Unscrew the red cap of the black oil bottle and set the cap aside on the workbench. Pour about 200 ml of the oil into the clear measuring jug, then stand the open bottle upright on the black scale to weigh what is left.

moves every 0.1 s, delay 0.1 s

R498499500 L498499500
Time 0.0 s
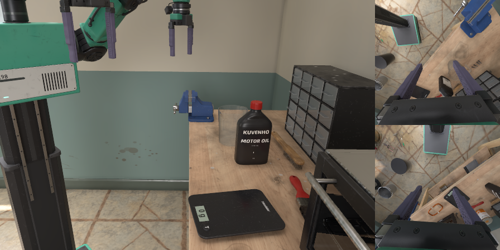C521 R451520411500600500572500570080e381474392 L499532530500600500572500570080e462479465

R498502500 L498501500
R498508500e501509500 L498507500e500509500
R498515500e501518501 L498515500e500518500
R498521500e501522500 L499521500e500522500
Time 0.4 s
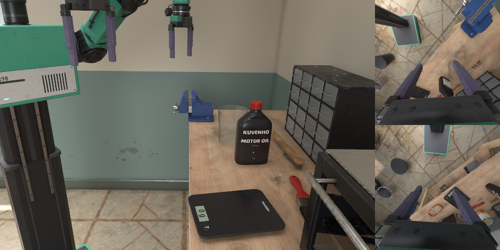C521 R451523411500600500572500570080e381475391 L498535530500600500572500570080e462480465

R499526500e500522498 L499526500e501523499
R499523500e501521499 L498523500e501522499
R498519500e501520500 L498519500e500520499
R497519500e500520500 L498518500e500520500
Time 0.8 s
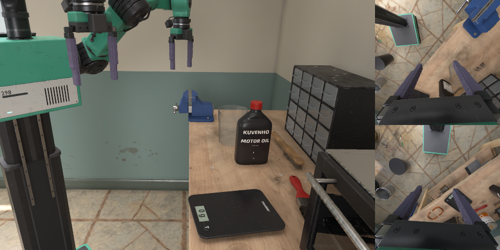C521 R452534411499600500571500570080e381485391 L499546530500600500572500570080e462490465

R498519500e500521500 L498519500e500521500
R498519500e501521500 L498519500e500521500
R499516500e501520501 L499515500e500520500
R499509500e501515502 L499508500e499515501
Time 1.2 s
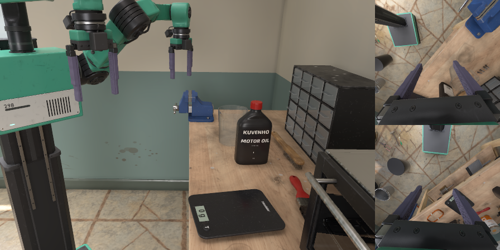C521 R451543411500600500572500570080e380494391 L498555530500600500572500570080e462499465

hold
hold
hold
L498500500
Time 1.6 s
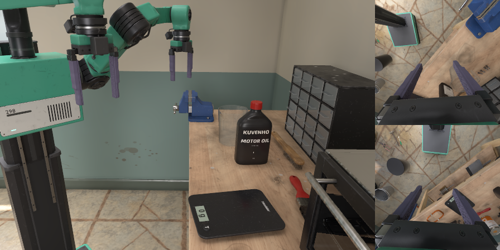C521 R451544411500600500572500570080e381497392 L499556530500600500572500570080e462502465

hold
Le495494502
Le487484507
Le481478511
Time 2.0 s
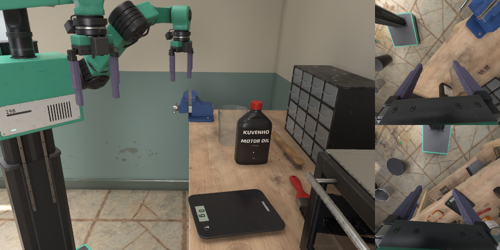C521 R452544411499600500572500570080e381497392 L499556530500600500572500570080e461501466

Le479477514
Le479479517
Le479481518
R498499499 Le481484519
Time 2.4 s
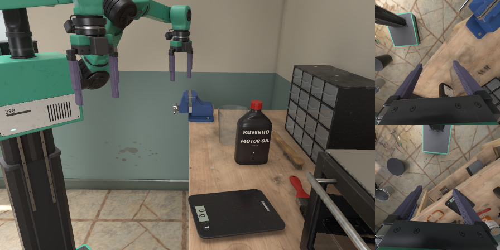C521 R451544411500600500572500570080e381497392 L498556530500600500572500570080e452491472

R495499493500502500500 L500501499501502499500
R490500486500506500500 L501503497502503499500e494498500
R484500476500509499500 L504506494504506498500
R480499469500511500500 L506509492507510497500
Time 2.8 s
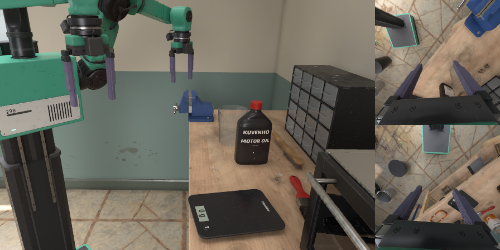C521 R449544407500600500576500565080e379497390 L500557529501600502574498567080e446487477

R478499467500513500500 L508511490509513496500
R479500468500513500500e478500489 L511513489509514496500
R483499474500510500500 L512514489509515495500
R487499482499507501500 L512515490510515495500
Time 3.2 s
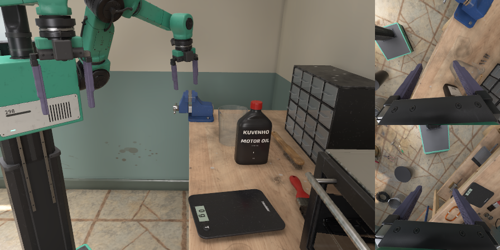C521 R440544392500600501586499550080e368498383 L504563524508599515585486550080e444488471

R492499491499504501500 L512515490510515495500
L512514489509515495500e492500493
L512514488509515496500e492499495
L512514489510515496500
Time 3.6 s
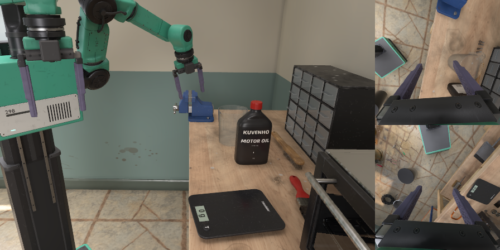C521 R438544389500600500589500546080e365498382 L510570519520595526593474526080e440489466

L512513489510515495500
L512513488509515495500e495497504
L512514487509515495500e498496507
L512514487509515495500
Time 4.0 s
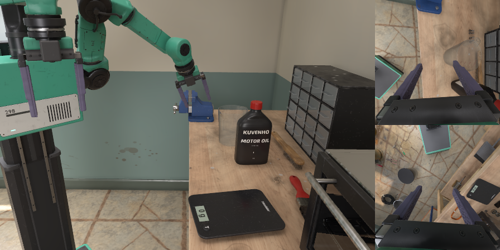C521 R438544388499600500589501546080e365498382 L516577514533588534594466499080e438488466

L513513488509515495500
L513513488509515495500
L512514487509515496500
L512513487510515496500
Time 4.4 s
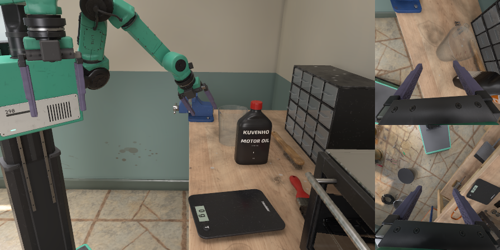C521 R438544389499600500589501546080e365498382 L522583508547580537588461473080e439487469

L512512486510515495500
L512511486509515495500
L511508486509514495500
L509504485510514495500
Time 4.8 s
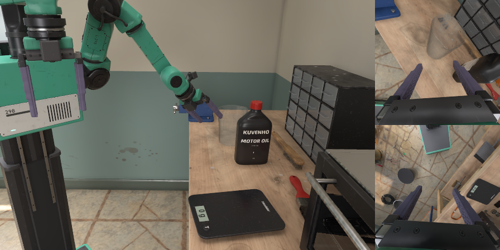C521 R438544389499600500589501546080e365498382 L528589502560571537576462448080e445489471

L508501484511515496500
L507499484511515496500
L507499484510514495500
L507499484510514495500
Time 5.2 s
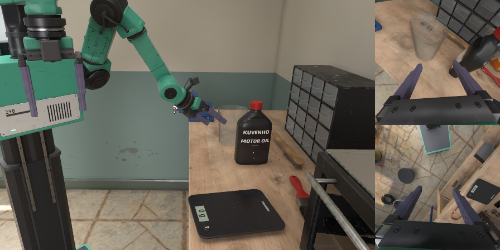C521 R438544389499600500589501546080e365498382 L532589495572561533560468426080e448491467

L508498484511514496500
L508498483511514496500
L507499483511514495500
L506499483511514495500
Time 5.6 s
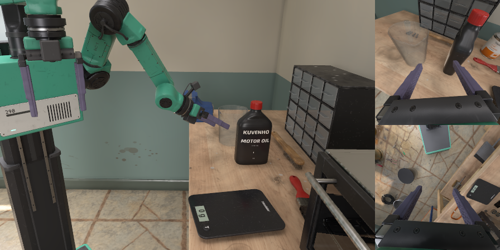C521 R438544389499600500589501546080e365498382 L536589487582551525540479411080e449496461

L507498483510514496500
L507498483510514496500
L506499485510513496500
L504499487508511496500e506508495
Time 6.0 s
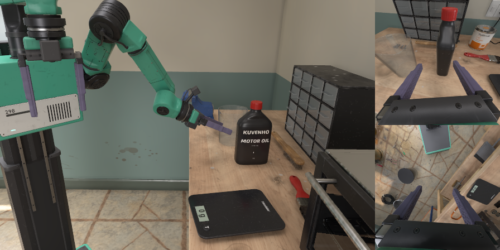C521 R438544389499600500589501546080e365498382 L539589479590541514519492402080e450501456

L503499490506508497500e505504500
L502499494504505499500e503503499
hold
L499499500500501499500
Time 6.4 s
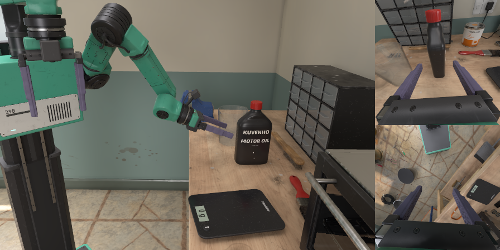C521 R438544389499600500589501546080e365498382 L541589475592538508509500400080e452503454

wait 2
L499499501
hold
R498499501 L498498501
R497499501 L498498501
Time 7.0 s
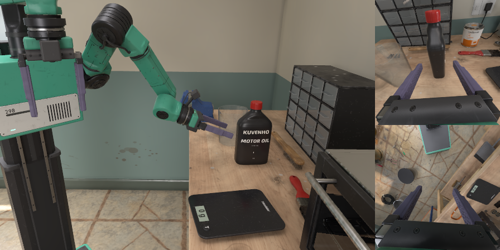C521 R438544389499600500589501546080e365498382 L541589475593537507508500400080e452503454

L498498501
hold
R499499500
hold
L501500500
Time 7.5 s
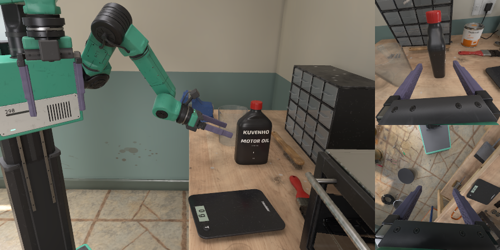C521 R437544389499600500589501546080e365498382 L541589476593537507508500400080e452503454

L503501501
L508503502
L514506502
L520509502500501500500
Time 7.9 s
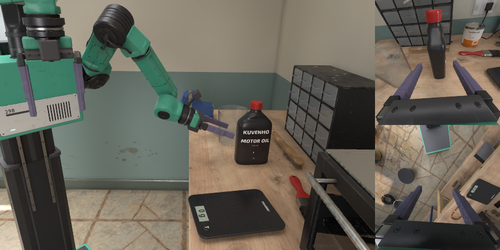C521 R437544389499600500589500546080e365498382 L543590476593537507508500400080e454504454

L524511503
L525512503500501500500
L525512503500502500500
L523510503
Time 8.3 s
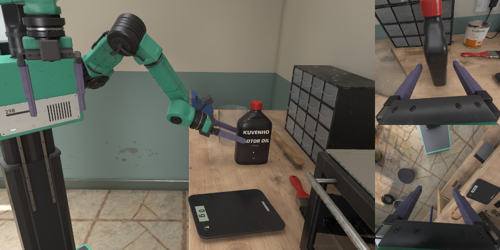C521 R438544389500600500589500546080e365498382 L555596477593537506506500400080e464512458

L520509502
L516507501
L512505500
L508503500
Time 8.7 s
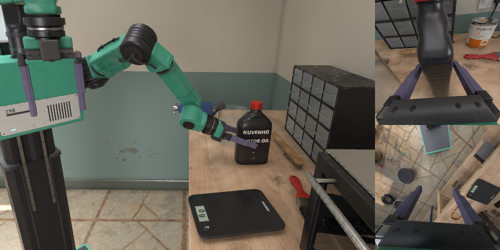C521 R438544389499600500589501546080e365498382 L564600477593537505505500400080e469516460

L504502501
L502500501
hold
hold
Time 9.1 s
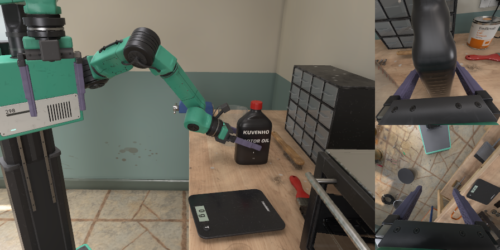C521 R438544389499600500589501546080e365498382 L567601478593537505505500400080e471519461

L498498499500500500460
L498498499500500500460
L499499500500500500460
L499499500500500500490
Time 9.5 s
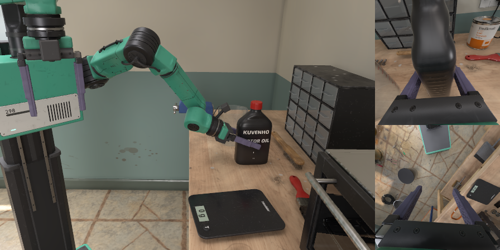C521 R437544389499600500589501546080e365498382 L566601477593537505506500400057e470518461

L499499500500500500490
L499497500500500500490
L499494500
L499487500
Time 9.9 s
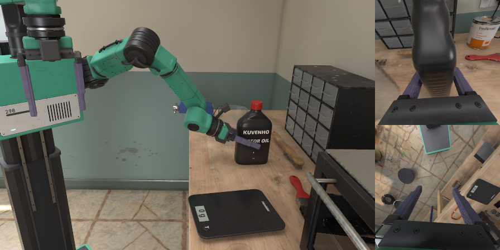C521 R438544389499600500589501546080e365498382 L567601477593538505506500400057e470518461

L498480500
L497477500
L497476500
L498481500
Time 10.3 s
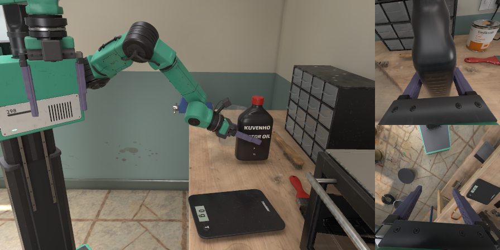C521 R438544389499600500589501546080e365498382 L567596477592539505506500400057e468514462

L498488500
hold
hold
hold
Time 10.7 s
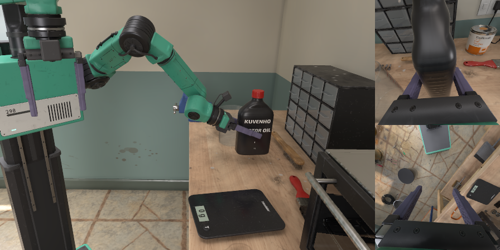C521 R438544389499600500589501546080e365498382 L567592478592538505506500400057e467511462

hold
hold
hold
L497495499
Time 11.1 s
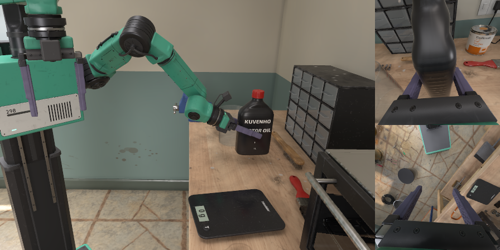C521 R438544389499600500589501546080e365498382 L567591477592538505506500400057e467511462

L496495499
hold
hold
hold
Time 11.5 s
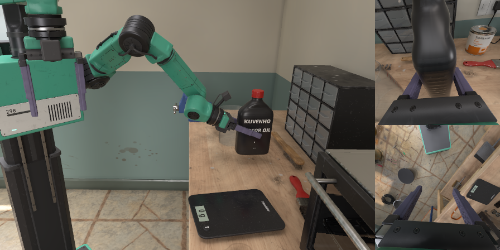C521 R438544389499600500589501546080e365498382 L566591477592538505506500400057e466510462

R500499501500503499480 L496496497500502499500
R504499502500505498500 L493496492500505498500
R508499503500508497500 L488496486501509498500e499497503
R511498504500510497500 L483496480502512498500e498496502
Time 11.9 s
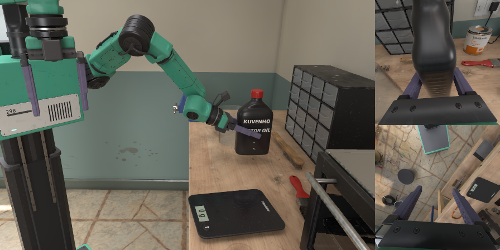C521 R439544389500600500591500542069e365498382 L565591476593537502502500400057e466510462

R512498504500511497500 L480495475502515497500e497497499
R512499504500511497500 L478495471502517497500e497498498
R512499504500511497500 L476496470502517497500e497499498
R512498504500511496500 L476496469503517497500
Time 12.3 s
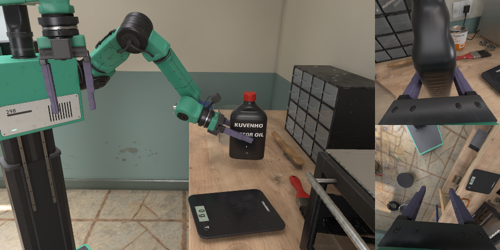C521 R446544391504600499596496527060e369497385 L558591465592534482480503402057e465508463

R512498504500510496500 L476496469503518497500
R512498504500510497500 L476496470502518497500
R512498504501511497500 L476496470502518497500
R512498504501511496500 L476496470502518497500
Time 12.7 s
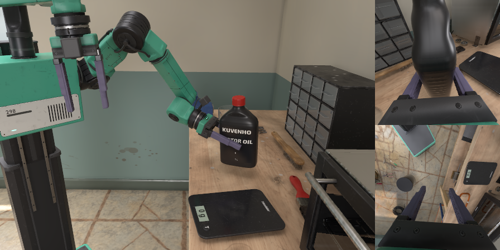C521 R452543392508600498599492511060e374496388 L548590452586532459455508411057e463508461

R512498504500511496500 L475496471502518497500
R512498504500511496500 L474496471502518497500
R512498505501511496500 L474496471502518497500
R512498505502510497500e510500510 L475496471503518497500e493509484
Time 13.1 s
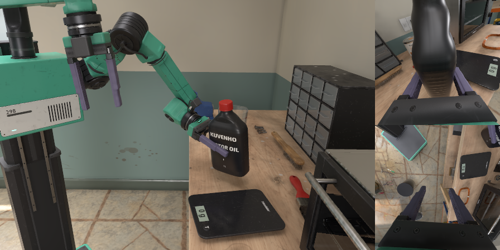C521 R459543394513599497599487493060e378496391 L538590438572531438432513427057e462508458

R513498504501510497500 L474497471503518497500e491510483
R512498503501511496500 L474497471502517497500
R512499504501511496500 L474496472501517497500
R512498505501510496500 L473496472502518497500
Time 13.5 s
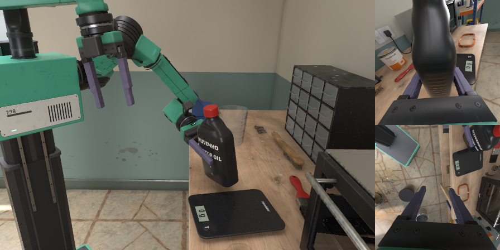C521 R466543396516599497596483477060e382496395 L527590426554531422416518449057e458511452

R512498505502510496500 L473497473502518497500
R512498504502511496500 L474497474502517497500
R512498504502511496500 L474496473502517497500
R512498505502510496500 L473496473502518497500
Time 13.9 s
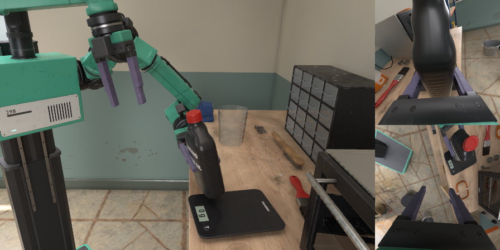C521 R473542398521598496590479461060e386497398 L516590413532532411406523474057e455513449

R512498504502510496500 L473497474502518497500
R513498504502511497500 L474497475501517497500e497505495
R513498505502511497500 L476497478501515497500e500503498
R512498505502510496500 L480496482501513498500e500502498
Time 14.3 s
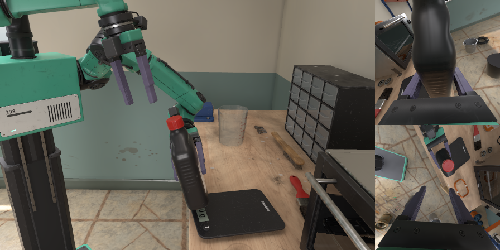C521 R479542399525597496581477446060e391499402 L505590401508535407404527502057e452515445

R509498504502508496500 L486496487501509499500e500503498
R505498503502505497500 L490496493500505499500
R501498501501503499500 L494497497500503499500
R498498501
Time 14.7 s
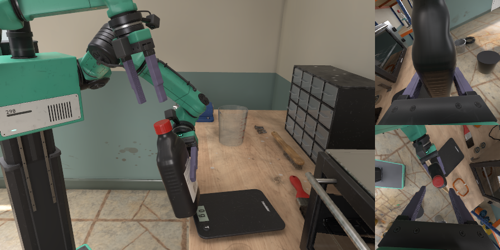C521 R485541401529596496572475435060e395501406 L499590395495536407406529517057e451516444

L498497501499500500500
hold
hold
hold
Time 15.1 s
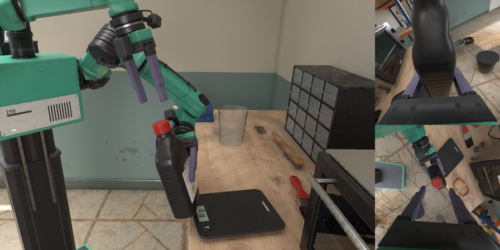C521 R485541401528596495572476435060e395501406 L499590395494536407406529517057e451516444

R496499500
R495499500
hold
hold
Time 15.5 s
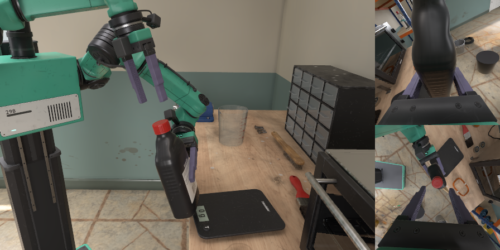C521 R485541401528596495572476435060e394501405 L499590395494536407406529517057e451516444

hold
R498502501500501499500
R499507500501503499500
R501514499502506500500
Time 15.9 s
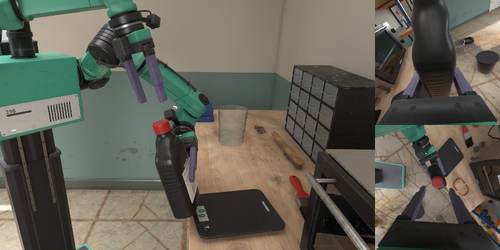C521 R485542401529596495571475434060e394501405 L499590395494536407406529517057e451516444

R503520499502507500500
R504523500502507499500e505506500
R504523500502506499500e505505500
R503518500e505506499
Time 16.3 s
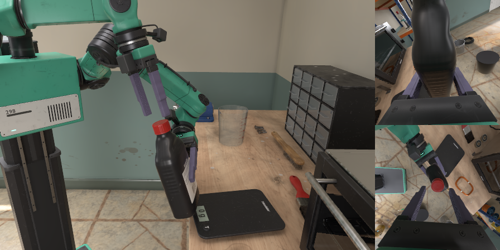C521 R487551400529596495564477427060e395503404 L499590395494536407406529517057e451516444

R501513500500501499500e505506499
R500508500e503505499
R498504500
R498501500
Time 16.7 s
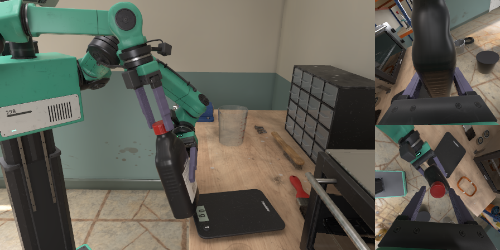C521 R489557400529596495562478425060e397504404 L499590395494536407406529517057e451516444

hold
hold
hold
R497498500500500500460
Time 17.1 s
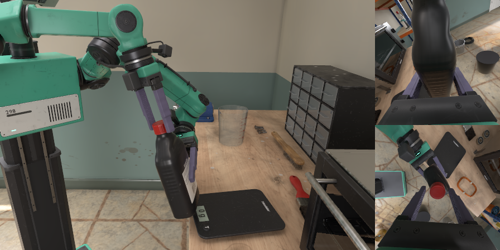C521 R489558400529596495562477425060e397504404 L499590395494536407406529517057e451516444

R497498500500500500460
R497499501500500500460
R497499501500500500490
R497499501498494500490
